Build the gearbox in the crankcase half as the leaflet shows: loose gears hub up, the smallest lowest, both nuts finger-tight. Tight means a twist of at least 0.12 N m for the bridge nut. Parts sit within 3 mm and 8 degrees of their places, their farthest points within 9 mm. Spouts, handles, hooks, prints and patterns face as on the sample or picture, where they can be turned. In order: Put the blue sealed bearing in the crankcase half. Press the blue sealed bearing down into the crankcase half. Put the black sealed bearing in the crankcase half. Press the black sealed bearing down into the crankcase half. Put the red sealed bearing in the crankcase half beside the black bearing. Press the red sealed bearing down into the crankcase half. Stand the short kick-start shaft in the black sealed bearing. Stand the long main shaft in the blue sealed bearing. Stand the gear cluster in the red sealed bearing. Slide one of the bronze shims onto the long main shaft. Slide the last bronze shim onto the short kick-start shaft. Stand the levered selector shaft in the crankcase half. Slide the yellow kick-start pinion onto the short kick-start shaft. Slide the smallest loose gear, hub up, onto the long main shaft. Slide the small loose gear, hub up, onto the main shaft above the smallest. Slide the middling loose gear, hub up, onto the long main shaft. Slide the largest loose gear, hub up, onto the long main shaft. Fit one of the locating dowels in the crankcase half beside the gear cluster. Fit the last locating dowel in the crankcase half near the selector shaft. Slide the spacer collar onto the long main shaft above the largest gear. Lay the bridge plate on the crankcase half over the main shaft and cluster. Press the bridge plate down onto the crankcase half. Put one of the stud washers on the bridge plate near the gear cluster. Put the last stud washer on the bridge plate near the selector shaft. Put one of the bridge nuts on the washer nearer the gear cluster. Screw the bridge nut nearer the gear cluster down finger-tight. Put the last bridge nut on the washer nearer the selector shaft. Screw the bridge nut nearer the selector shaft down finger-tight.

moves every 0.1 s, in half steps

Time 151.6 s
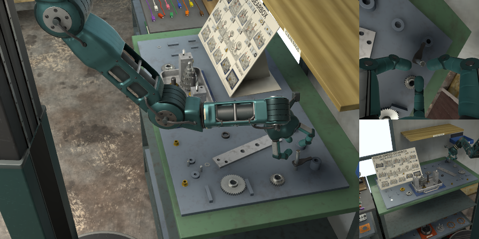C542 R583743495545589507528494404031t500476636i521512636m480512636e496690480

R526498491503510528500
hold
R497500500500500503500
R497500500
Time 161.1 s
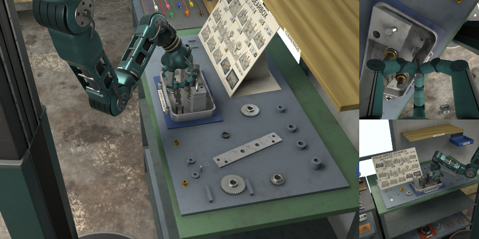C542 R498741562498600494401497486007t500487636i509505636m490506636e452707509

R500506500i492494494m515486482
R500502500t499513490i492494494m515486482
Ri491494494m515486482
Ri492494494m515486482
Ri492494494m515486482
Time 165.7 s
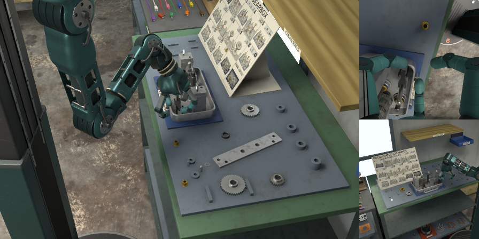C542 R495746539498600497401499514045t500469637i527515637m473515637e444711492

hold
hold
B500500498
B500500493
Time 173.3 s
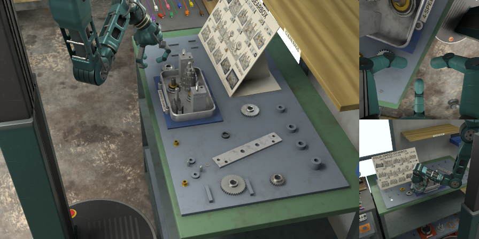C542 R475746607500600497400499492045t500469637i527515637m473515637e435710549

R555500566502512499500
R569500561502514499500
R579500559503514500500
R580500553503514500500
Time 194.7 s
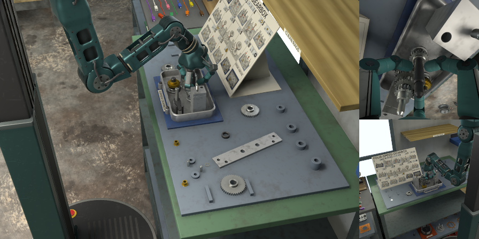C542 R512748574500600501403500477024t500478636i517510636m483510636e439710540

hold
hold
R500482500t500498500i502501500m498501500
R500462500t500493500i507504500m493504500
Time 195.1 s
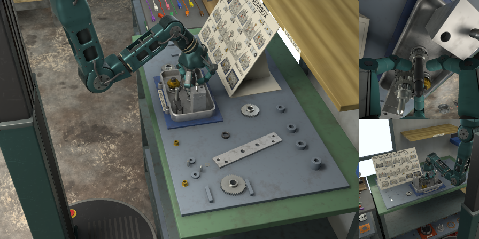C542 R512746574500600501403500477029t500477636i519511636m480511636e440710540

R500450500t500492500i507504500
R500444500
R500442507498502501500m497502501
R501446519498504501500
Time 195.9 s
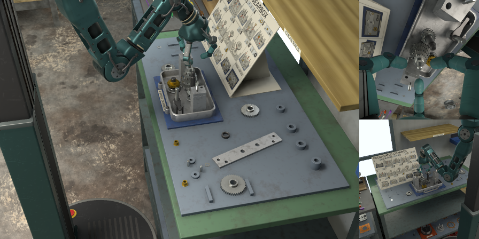C542 R512728587500600501401500486045t500469636i526515636m473516637e451707550

R482498592500522500500
R465500592500524500500
R449500586500526500500
R439504576500526500500
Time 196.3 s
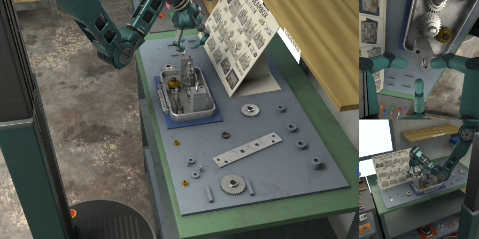C542 R507728604500600500400500501045t500469636i526515636m473516637e452703562

R435522567500526500500
R441544558501526502500
R453568541501524502500
R470584527500522500500
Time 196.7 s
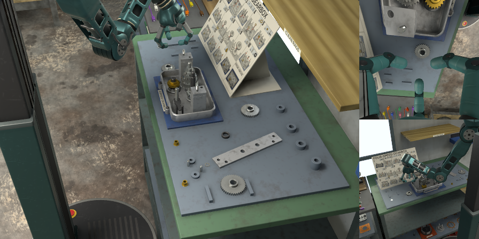C542 R492737619500600500403500523045t500469636i526515636m473516637e447702568

R483586515500518500500
R493576507501514502500
R495560504503508500500
R498542501502506499500
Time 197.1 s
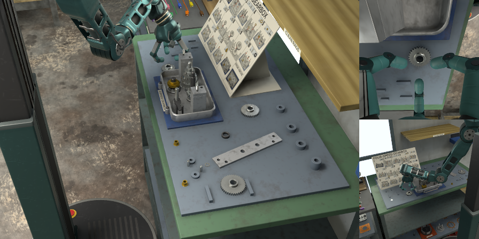C542 R490753622500600500406500533045t500469636i526515636m473516637e446702568

R500522500
hold
hold
hold
hold
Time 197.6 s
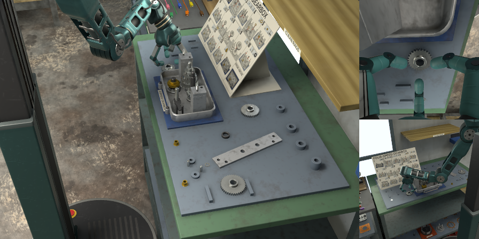C542 R490757622500600500406500535045t500469636i526515636m473516637e445702568

R497514500t500501501i498499501m503498500
R496528498t500504501i496498501m505497500
R497528500i496498500
R500522500501498502500t500505500i495497500m505497500
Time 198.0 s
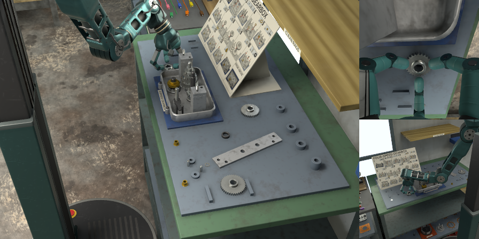C542 R489762621500600500406500535038t500472637i523514637m477513637e445702568

R500514500t500504500i495497500m505497500
R500508500t500504500m505497500
R500504500t500503500i495497500m505497500
Rt500504500i495497500m500500499
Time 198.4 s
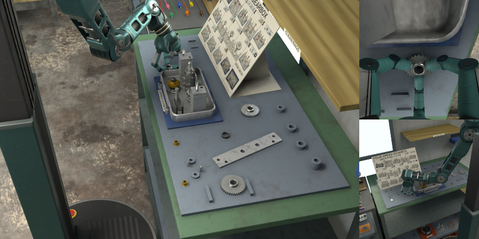C542 R489764622500600501406500534026t500477637i518510637m483510637e445702568

Rt500504500i495497500m499501500
R500500500t500504500i500500499
Rt500502498i496498497m505497498
Rt500506495i490494492m512493493
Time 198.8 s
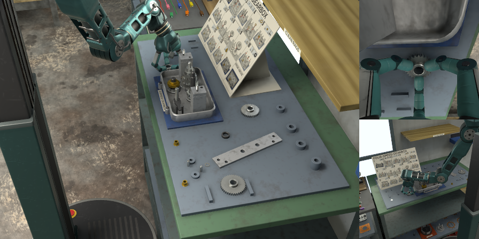C542 R489764622500600500406500534024t500479637i517510637m481511637e445703567

Rt500510492i483490488m517490488
Rt500508495i487493492m512493492
R500496500t500507496i488493492
R500480500
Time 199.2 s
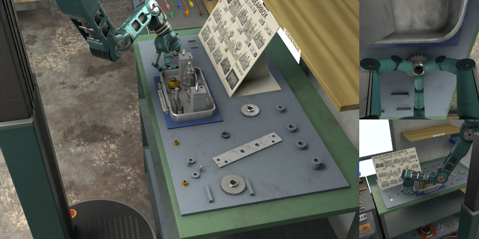C542 R489763622500600500406499534022t500480636i516509636m483510636e445703567

R502460499500498500500
R502440496500494500500
R503422493500488500500t500507495i487492491m512493492
R505410486500484500500t500509494i486491489m514492490
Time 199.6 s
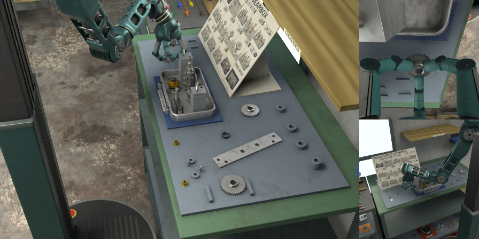C542 R490749621500600501404500528022t500480636i516509636m483510636e445703567

R511406477497482500500i484491488m516491489
R517408465497478500500t500510493i484490487m516491488
R523414454500476500500
R530432436500476500500i484490487
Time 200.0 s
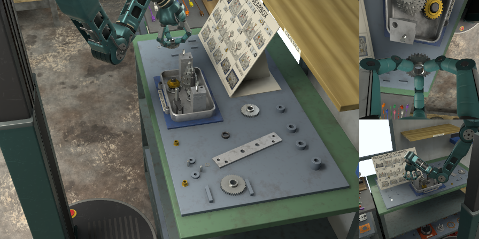C542 R494729612500600500401500511022t500480636i516509636m483510636e447703565

R537452421500476500500
R540472412500474500500
R542488411498476501500
R543498410498478501500
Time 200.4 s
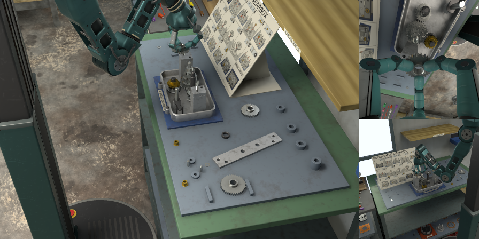C542 R503724593499600500400499493022t500480636i516509636m483510636e449706555

R542504411500480500500
R537510419499484498500
R531514433499488498500
R522522455500492500500
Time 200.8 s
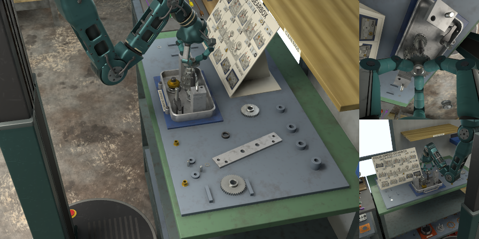C542 R511727576500600500402500482022t500480636i516509636m483510636e448708546

R511526475500494500500
R503518490
hold
hold
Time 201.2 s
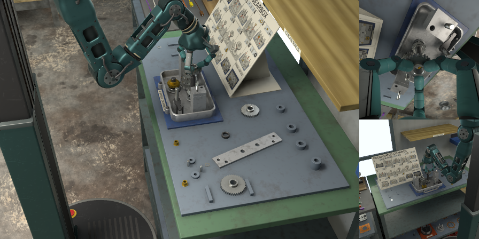C542 R512730574500600500402500480022t500480636i516509636m483510636e447709544

R500498500
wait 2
Ri484489487m517491487
R500498500i484489487m517491487
Ri484489487m517491487
Rt500510494i484489487m517491487
Ri484489487m517491487
Ri484489487m517491487
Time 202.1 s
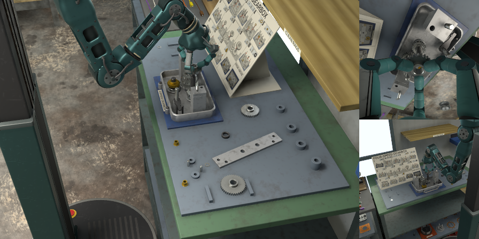C542 R512730574500600500402500480022t500480636i516509636m483510636e447709544

R500500500i484489487m517491487
R497504500i484489487m517491487
R497508500i484489487m517491487
R498512501i484489487m517491487
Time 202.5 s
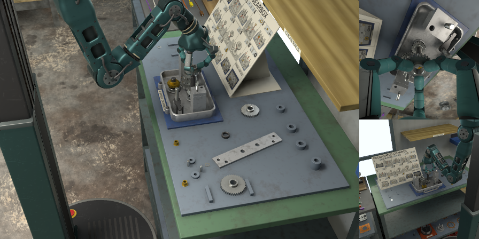C542 R512731574500600500402500480022t500480636i516509636m483510636e446709543

R500516500i484489487m517491487
R500524500i484489487m517491487
R500524500i484489487m517491487
R499518498i484489487m517491487
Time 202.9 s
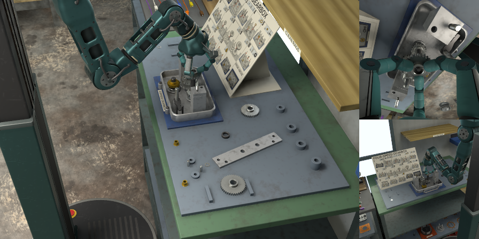C542 R512735574499600500402499480022t500480636i516509636m483510636e444709542

R499520498i484489487m517491487
R500530500i484489487m517491487
R500540500i484489487m517491487
R500542500i484489487m517491487
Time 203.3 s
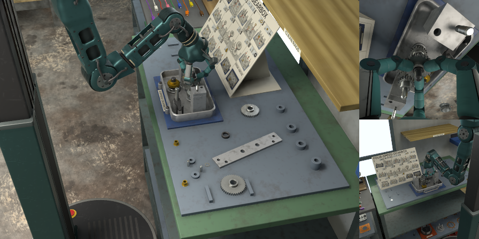C542 R512741574499600500402500480022t500480636i516509636m483510636e441710541

R499532498i484489487m517491487
R499516498i484489487m517492487
Ri484488487m517492487
R500500500i484488487m517492487
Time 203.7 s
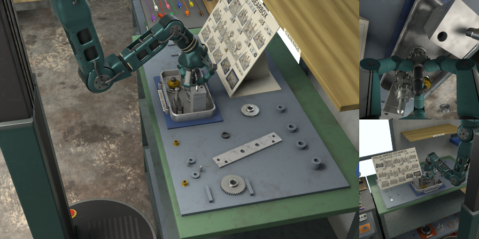C542 R511747574500600500402500480022t500480636i516509636m483510636e440710540

Ri484488487m517492487
Ri484488487m517492487
Ri484488487m517492487
R500500500t500505497i491494494m509495494
Rt500500499i499500500m501500500
R500502500t500499500i501500500m499500500
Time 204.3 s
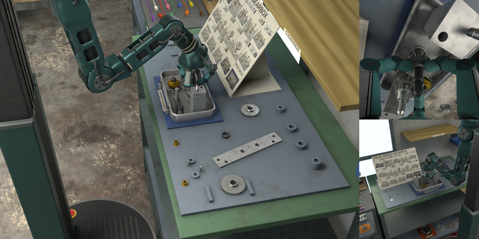C542 R512747574500600500402500480022t500480636i516509637m483510636e440710540

R500502500t500498500i502501500m498501500
Rt500497500i505503500m497502500
Rt500498500i504502500
Rt500499501m498501500
